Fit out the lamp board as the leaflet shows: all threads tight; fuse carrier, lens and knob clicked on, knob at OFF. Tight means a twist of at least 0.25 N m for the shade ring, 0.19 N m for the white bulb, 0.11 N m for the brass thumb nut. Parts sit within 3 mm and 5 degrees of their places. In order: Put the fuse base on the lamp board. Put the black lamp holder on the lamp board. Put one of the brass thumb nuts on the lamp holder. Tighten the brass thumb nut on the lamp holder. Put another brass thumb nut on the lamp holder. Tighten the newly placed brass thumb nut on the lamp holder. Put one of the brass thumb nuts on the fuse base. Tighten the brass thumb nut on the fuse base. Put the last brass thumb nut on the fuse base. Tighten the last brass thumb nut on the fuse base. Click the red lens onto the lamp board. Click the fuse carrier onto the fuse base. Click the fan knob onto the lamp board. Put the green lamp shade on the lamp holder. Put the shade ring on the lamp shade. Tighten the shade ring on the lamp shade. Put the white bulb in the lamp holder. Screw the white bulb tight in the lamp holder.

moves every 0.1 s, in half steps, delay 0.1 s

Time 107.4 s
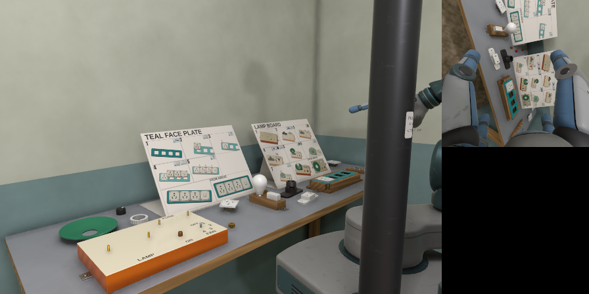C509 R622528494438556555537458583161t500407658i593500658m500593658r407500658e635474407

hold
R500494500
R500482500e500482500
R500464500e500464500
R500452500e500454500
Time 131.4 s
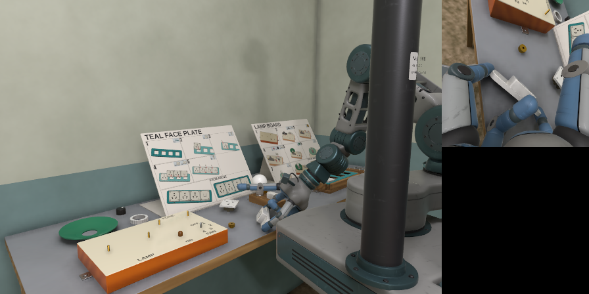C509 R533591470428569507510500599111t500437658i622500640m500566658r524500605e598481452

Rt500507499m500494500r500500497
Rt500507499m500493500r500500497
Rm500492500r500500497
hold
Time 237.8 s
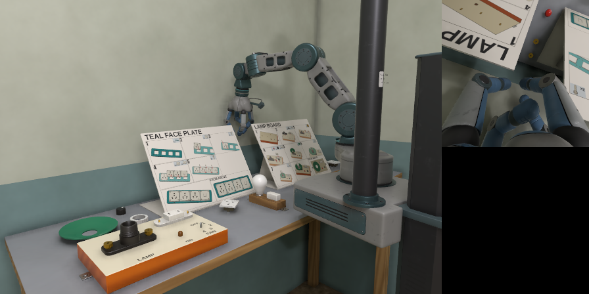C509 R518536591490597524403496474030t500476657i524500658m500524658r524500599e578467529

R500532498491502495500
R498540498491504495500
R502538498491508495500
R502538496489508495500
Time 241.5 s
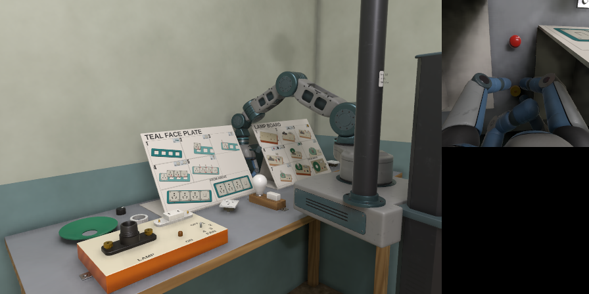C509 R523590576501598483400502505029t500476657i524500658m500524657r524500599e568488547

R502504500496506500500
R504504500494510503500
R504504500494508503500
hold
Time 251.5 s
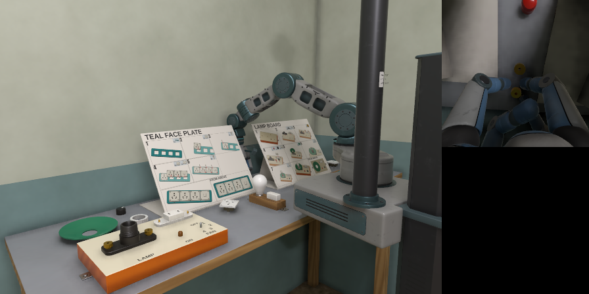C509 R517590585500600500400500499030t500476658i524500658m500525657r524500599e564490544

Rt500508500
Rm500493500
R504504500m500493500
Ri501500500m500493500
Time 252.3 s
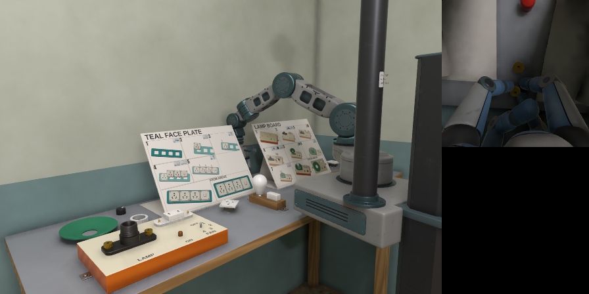C509 R516590585499600500400499499016t500483658i524500658m500517660r524500599e564490544

Rt500507497m500492495
Rt500509496m500493496
Rm500493496
Rt500509495m500492495
Rt500509495m500490495
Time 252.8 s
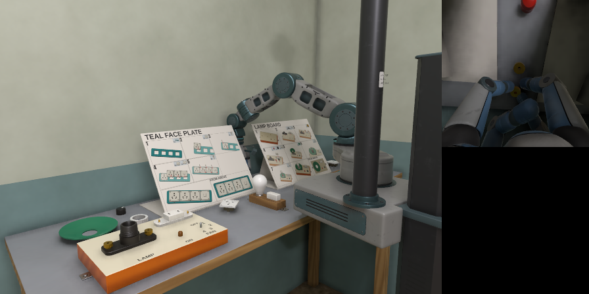C509 R516590585500600500400500499015t500484658i525500658m500518658r524500599e564490544

R502502502m500488494
R500498502t500507496m500487494
R500494500
R500492500
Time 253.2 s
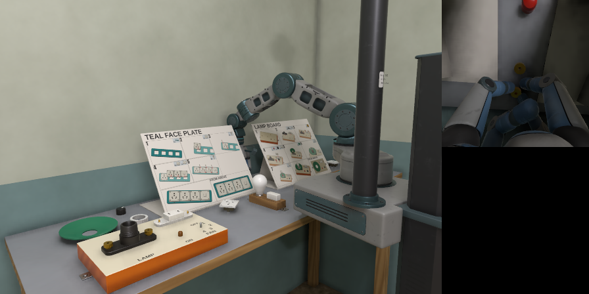C509 R517590586500600500400500499015t500485657i524500658m500519658r524500599e564490544

Rt500498502m500495499
R500498500t500497503m500492499
Rt500497503m500491498
Rt500500501m500490497
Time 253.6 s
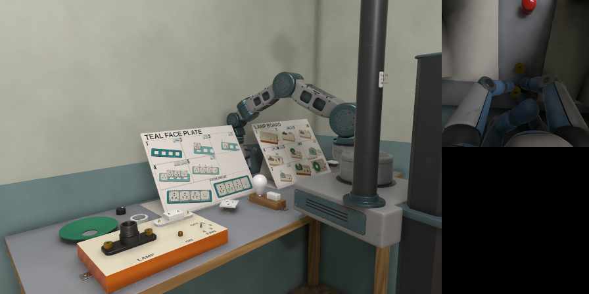C509 R517589586500600500400500499017t500482659i524500658m500517658r524500599e564489544

Rt500508497m500490496
Rt500515494m500490496
Rt500521490
Rt500523487m500490495
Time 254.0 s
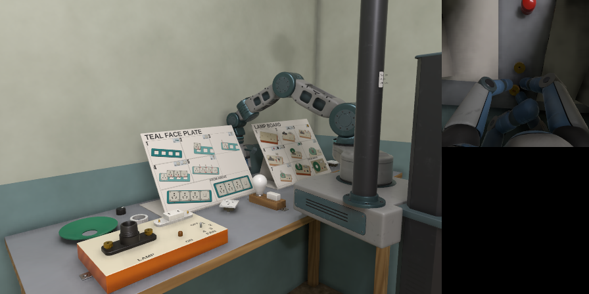C509 R517589586500600500400500499015t500481660i524500658m500514659r524500599e564489544

R500502500t500520487m500491495
Rt500514489m500493495
hold
hold
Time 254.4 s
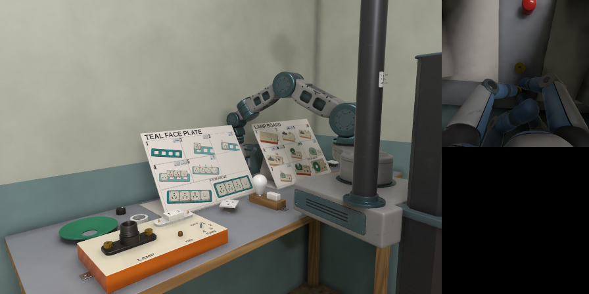C509 R517589586500600500400500499008t500493654i524500658m500520660r524500599e564489544

hold
hold
Rt500491498m500507499
hold
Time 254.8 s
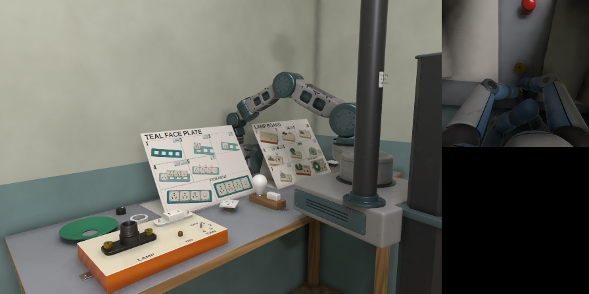C509 R517589586500600500400500499009t500495652i524500658m500522660r524500599e564489544

Rt500491498
Rt500488504m500502498
Rt500491506m500497498
Rt500493507
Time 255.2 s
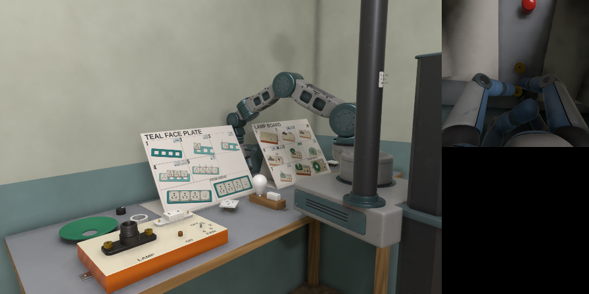C509 R517589586500600500400500499026t500484650i524500658m500528659r524500599e564489544

hold
Rt500499502m500498500
Rt500499501
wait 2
R498502498
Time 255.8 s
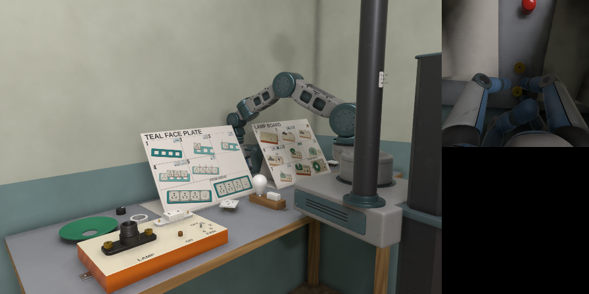C509 R517589586500600500400500499030t500476657i524500658m500524658r524500599e564489544

R496506498
R496508498
R498506498
hold
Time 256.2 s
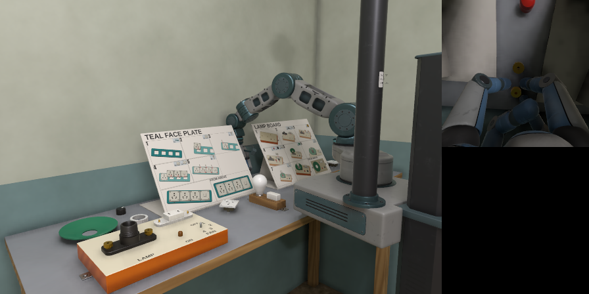C509 R516590585500600500400500499029t500476657i524500658m500524658r524500599e564490544

R500502500
hold
Rm500501500
Rt500510500m500493501
Rt500511501
hold
Rt500504500m500493500
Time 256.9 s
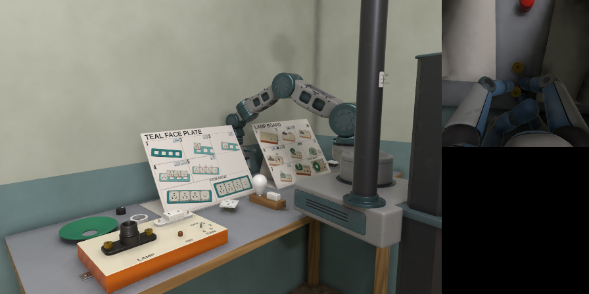C509 R516590585500600500400500499017t500484659i524500657m500520659r524500599e563490544

Rm500492499
Rm500489497
Rm500487494
hold
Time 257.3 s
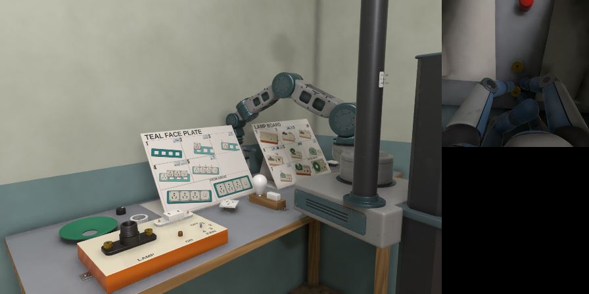C509 R515590585499600500400499499016t500484659i524500657m500518660r524500599e564490544

Rm500490495
Rm500491495
Rm500492496
hold
Rm500492495
hold
R502502500
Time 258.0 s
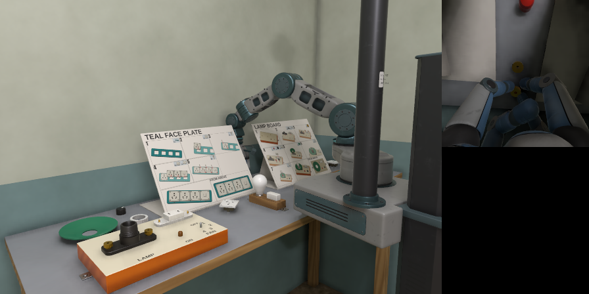C509 R516590585500600500400500499015t500484659i524500657m500518659r524500599e563490544

R502500500
R502496500
R502492500
Rm500497500
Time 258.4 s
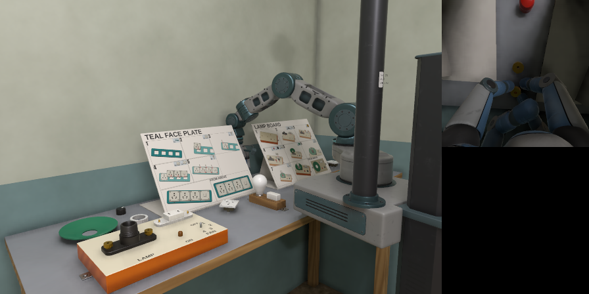C509 R516590585500600500400500499015t500484659i524500657m500518658r524500599e564489544

Rm500496500
Rm500493499
Rm500490497
R500498500m500488495
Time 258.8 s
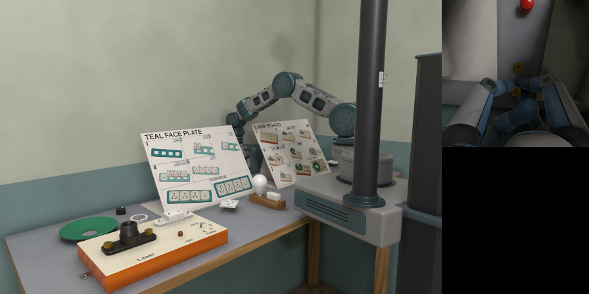C509 R516589585500600500400500499016t500484659i524500657m500519659r524500599e564489544

R500494500498502500500m500488494
R502486498498504500500
R504476498500504502500
R504468496500504504500
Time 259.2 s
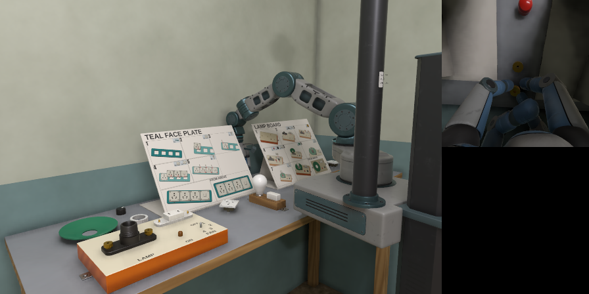C509 R516588585500600499400500500015t500482660i524500657m500516658r524500599e564488544

R504462496498504504500
R504460498498502504500
R508458501500502502500
R510458503500502498500
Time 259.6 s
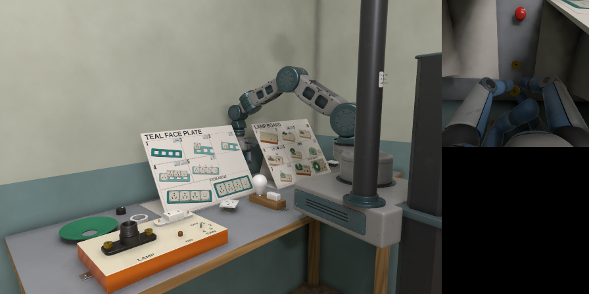C509 R517580584497600499400497503015t500482660i524500657m500516658r524500599e568483542

R509458505500500496500
R507458507499500494500
R507458507499498494500
R503458508499494494500
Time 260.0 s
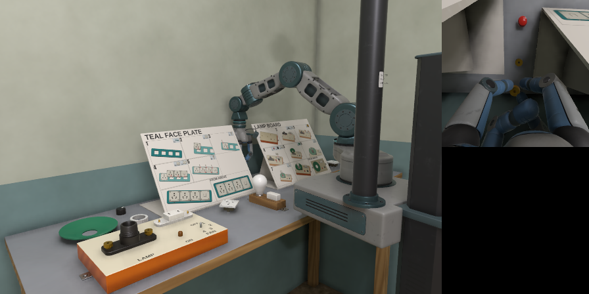C509 R519571585499600500400499504015t500482660i524500657m500516658r524500599e570480541

R501458508499490494500
R499458508502488496500
R499458506502486500500e506496495
R498456504504482502500
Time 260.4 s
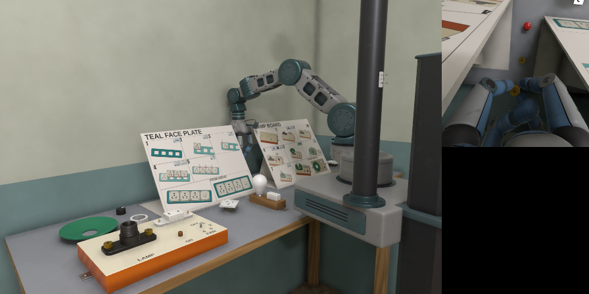C509 R519562587503600500400503497015t500482660i524500657m500516658r524500599e569478540

R498456502504480502500
R496456498504478502500
R496458498506478503500
R498456498507476505500
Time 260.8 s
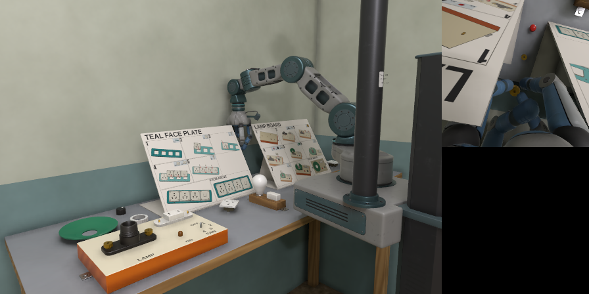C509 R519553588501600502401502485015t500482660i524500657m500516658r524500599e571475538

R498456498507476505500
R498458496506478503500
R498458496504484504500
R498456496504488504500
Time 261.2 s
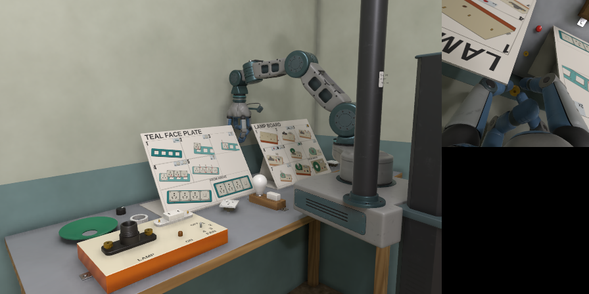C509 R518543587496600508406499466015t500482660i524500657m500516658r524500599e574471534

R498456498504490504500
R496454496504494504500
R496448496505496506500
R495442494505498506500
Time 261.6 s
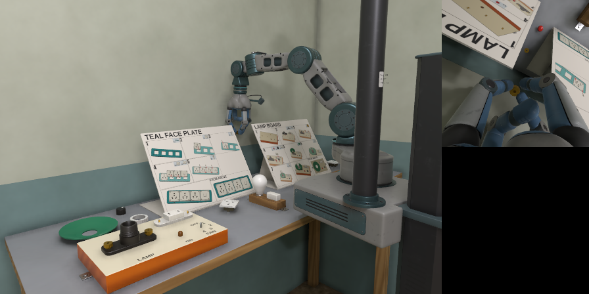C509 R517533587493599511409498459015t500482660i524500657m500516658r524500599e576468532

R495434492505500508500
R497432486507502507500
R508442463513504513500
R517458434518506518500
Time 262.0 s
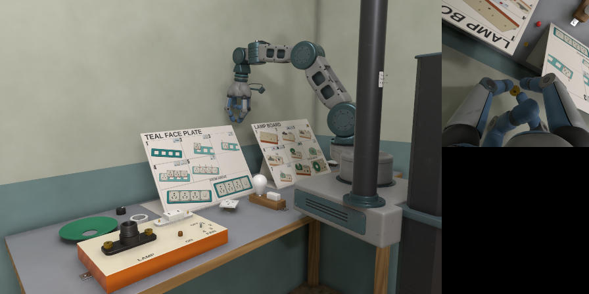C509 R516520585488598515409495459015t500482660i524500657m500516658r524500599e578464528

R530478417518506522500
R531496412518506520500
R529508413516506518500
R529512415514506517500
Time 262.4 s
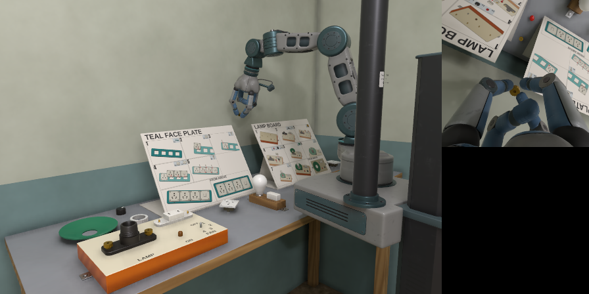C509 R521514569474592529409487461015t500482660i524500657m500516658r524500599e598456513

R525512431509504511500
R517508452505502506500
R507506475
hold
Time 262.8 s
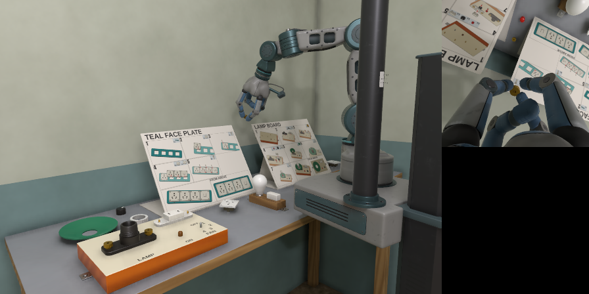C509 R525516556467587537409482463015t500482660i524500657m500516658r524500599e613453505

R500500498
hold
R498502496
R490512479502494498500
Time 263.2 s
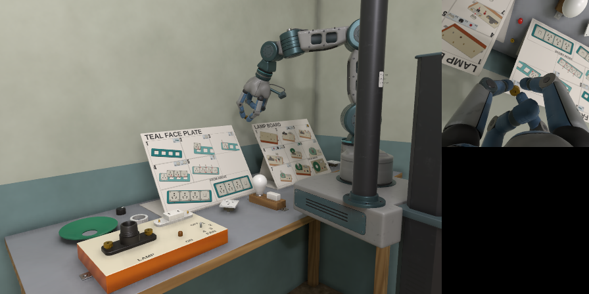C509 R526517554467587537409481463015t500482660i524500657m500516658r524500599e613453504

R477524456504486498500
R463536431508476499500
R455544414510468503500e493502493
R452548406511462505500
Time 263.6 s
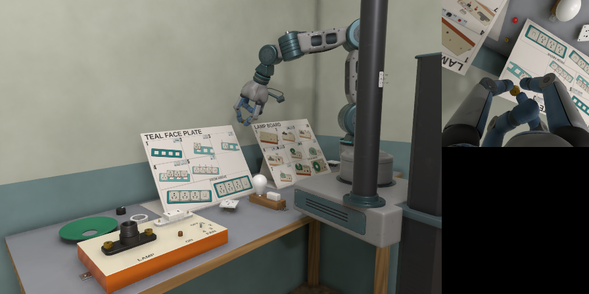C509 R522520547466586537412483456015t500482660i524500657m500515658r524500599e612453505

R454548404510456503500
R450550405510452499500
R450550407510452495500
R452548406512452495500
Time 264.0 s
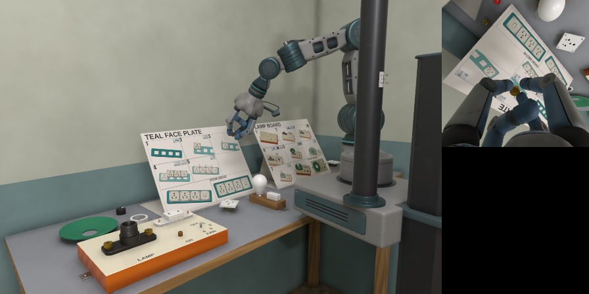C509 R510532525453583531432488428015t500482660i524500657m500515658r524500599e607454503

R452550406512452495500
R450550407512450495500
R450550405514450497500
R452548406514452499500
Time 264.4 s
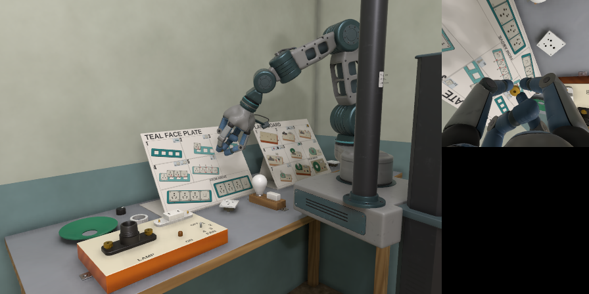C509 R499543504447583520461498408015t500482660i524500657m500515658r524500599e595455501

R452548406514452497500
R450546409511454489500
R449544415510460479500
R454538424506466463500
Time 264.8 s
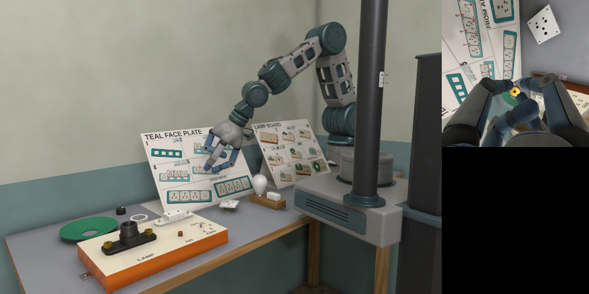C509 R490552487445583511492507401015t500482660i524500657m500515658r524500599e580458496

R459532434501472452500e397540472
R462530442498476446500e384548472
R464528445498478446500
R465526449497482456500
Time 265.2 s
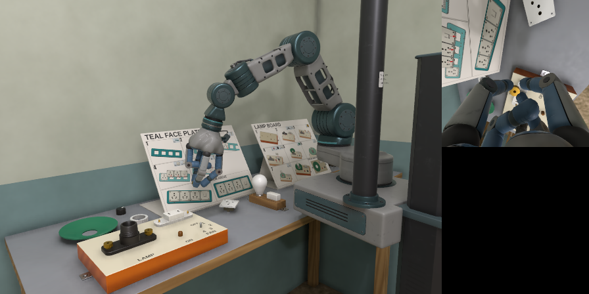C509 R481560471470595503518508402015t500482660i524500657m500515658r524500599e557466490

R472522459499486468500
R488512479498492484500
hold
hold
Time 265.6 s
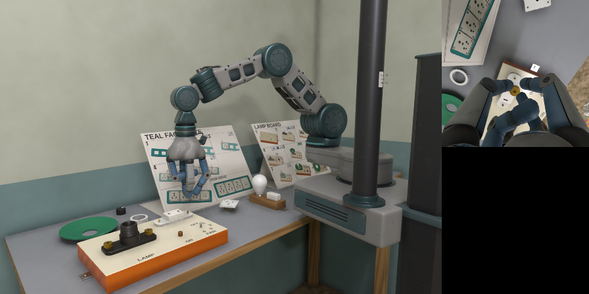C509 R475566460500600500532500405015t500482660i524500657m500515658r523500599e538474484

R500498500
R500502498
R500514500
R500526504
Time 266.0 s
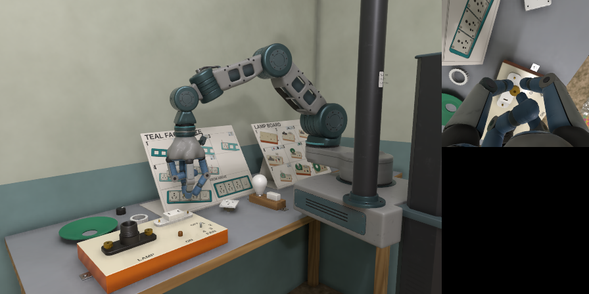C509 R475566460500600499532500405015t500482660i524500657m500515658r523500599e538474484

R498532504
R500534502
R500530500500502500500
R500524500
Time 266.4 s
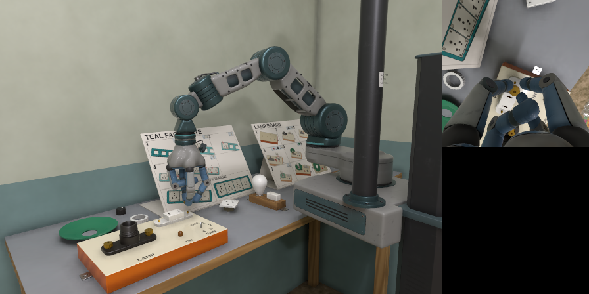C509 R475571461500600499532500405015t500482660i524500657m500515658r523500599e537477484

R500518500
R500512500
R502508500
R502508500
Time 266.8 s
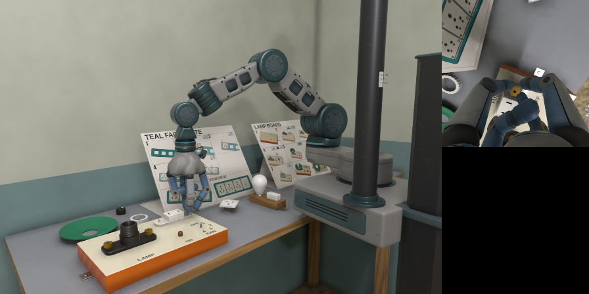C509 R475576461500600499531500405015t500482660i524500657m500515658r523500599e535478483

hold
hold
hold
Rt500491498m500507500
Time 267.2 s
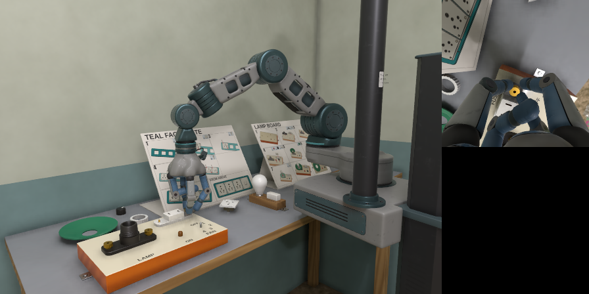C509 R475577461500600500531500405015t500482660i524500657m500515658r523500599e535478483

hold
Rt500491498
Rt500494500m500507500
Rt500499500m500504500
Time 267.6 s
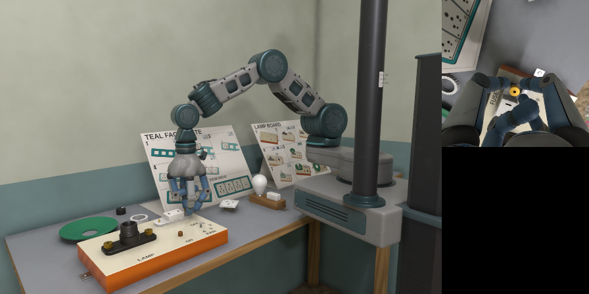C509 R475577461500600499531500405030t500472658i524500657m500522658r523500599e535478483

Rt500503500m500502500
hold
Rt500503500
hold
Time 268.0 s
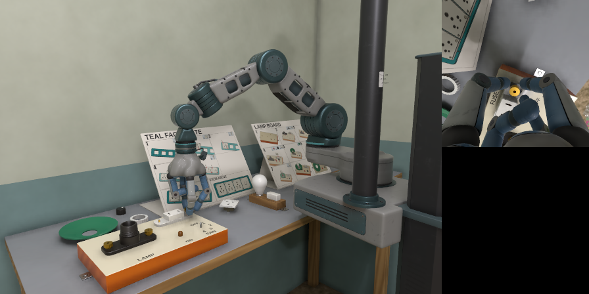C509 R475577461500600499531500405031t500474658i524500657m500525658r523500599e535478483

hold
Rt500501499
hold
R500498500
R500488500
R500476500
R500466502
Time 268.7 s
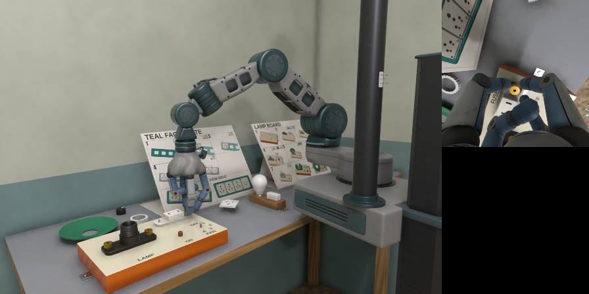C509 R475576461500600499531500405030t500476657i524500657m500525658r523500599e535478483

R498464504
R498478502502500500500
R500492500
hold
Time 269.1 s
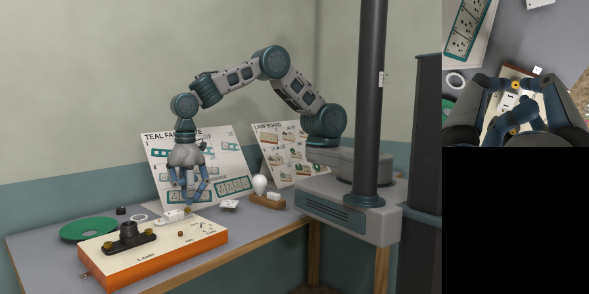C509 R475570461499600500531500405030t500476657i524500657m500525658r523500599e537476484

hold
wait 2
Ri577500496r458500556
R500500502i591500488r378500557
Rr365500535
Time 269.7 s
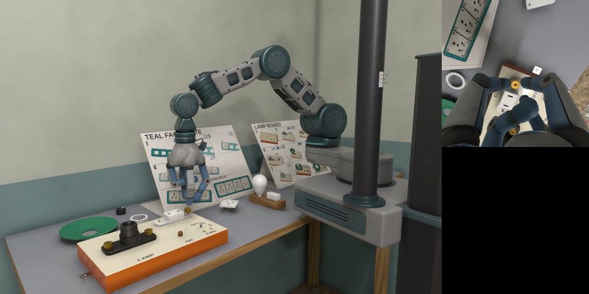C509 R475570461500600500531500405030t500476657i538500662m500525658r521500611e537475484

Rr393500494
Ri514500490r446500476
Ri511500491r478500485
Ri510500492r489500491
